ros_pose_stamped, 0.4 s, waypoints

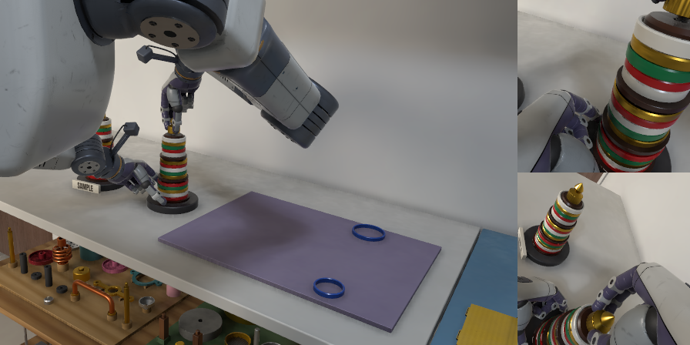R 633 -42 197, 0 0 -100, 82 57 0, 19, tips 14 30 124, 23 62 125, 6 65 124, -10 43 56, -22 42 51. L 628 -18 29, 20 -68 -71, -96 -27 -1, 53, tips 19 0 125, 17 -93 126, 6 -44 73, -10 -40 65, -21 -40 59. Base. Camera -427 -375 468, 94 11 -32, 14 -99 7
right_pose: {position: {x: 0.6333, y: -0.0419, z: 0.1969}, orientation: {x: 0.465, y: 0.885, z: -0.002, w: 0.001}}
right_gripper: {position: 0.0191}
right_thumb: {thumb_x: 0.0142, thumb_y: 0.0296, thumb_z: 0.1238}
right_index: {index_x: 0.0234, index_y: 0.0623, index_z: 0.1251}
right_middle: {middle_x: 0.0062, middle_y: 0.0652, middle_z: 0.1245}
right_ring: {ring_x: -0.0101, ring_y: 0.0431, ring_z: 0.0557}
right_little: {little_x: -0.0221, little_y: 0.0418, little_z: 0.0510}
left_pose: {position: {x: 0.6276, y: -0.0177, z: 0.0290}, orientation: {x: 0.735, y: -0.560, z: 0.308, w: 0.227}}
left_gripper: {position: 0.0533}
left_thumb: {thumb_x: 0.0186, thumb_y: 0.0001, thumb_z: 0.1246}
left_index: {index_x: 0.0167, index_y: -0.0927, index_z: 0.1261}
left_middle: {middle_x: 0.0061, middle_y: -0.0437, middle_z: 0.0725}
left_ring: {ring_x: -0.0100, ring_y: -0.0400, ring_z: 0.0651}
left_little: {little_x: -0.0213, little_y: -0.0396, little_z: 0.0585}
base: {forward: 0.0000, left: 0.0000, turn_left: 0.000}

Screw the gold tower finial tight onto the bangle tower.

right_pose: {position: {x: 0.6353, y: -0.0416, z: 0.1969}, orientation: {x: 0.793, y: 0.609, z: -0.002, w: -0.002}}
right_gripper: {position: 0.0043}
right_thumb: {thumb_x: 0.0168, thumb_y: 0.0425, thumb_z: 0.1202}
right_index: {index_x: 0.0223, index_y: 0.0553, index_z: 0.1230}
right_middle: {middle_x: 0.0060, middle_y: 0.0595, middle_z: 0.1224}
right_ring: {ring_x: -0.0104, ring_y: 0.0427, ring_z: 0.0558}
right_little: {little_x: -0.0214, little_y: 0.0410, little_z: 0.0509}
left_pose: {position: {x: 0.6277, y: -0.0194, z: 0.0173}, orientation: {x: 0.740, y: -0.559, z: 0.301, w: 0.223}}
left_gripper: {position: 0.0531}
left_thumb: {thumb_x: 0.0147, thumb_y: -0.0012, thumb_z: 0.1247}
left_index: {index_x: 0.0147, index_y: -0.0940, index_z: 0.1258}
left_middle: {middle_x: 0.0061, middle_y: -0.0437, middle_z: 0.0724}
left_ring: {ring_x: -0.0101, ring_y: -0.0399, ring_z: 0.0658}
left_little: {little_x: -0.0211, little_y: -0.0397, little_z: 0.0585}
base: {forward: 0.0000, left: -0.0004, turn_left: 0.000}
